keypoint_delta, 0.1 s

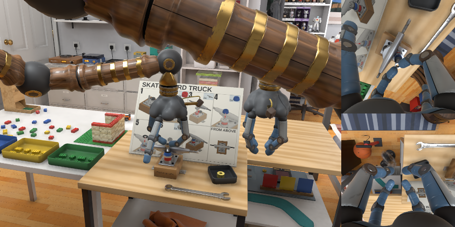R 283 383 794, 0 100 0, -52 0 86, 36, tips 0 -27 179, 28 0 179, 0 28 179, -28 0 178. L -2 435 896, 0 100 0, 87 0 -49, 10, tips 0 15 163, 126 0 172, 0 -15 163, -127 0 172. Base. Camera 543, 1 34 94, 100 -2 0

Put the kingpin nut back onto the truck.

R500500500502500496498500504t500500500i499500500m500501500r500500500 L501502499491500505509500495t500498498i500500500m500504498r500500500 B500500500
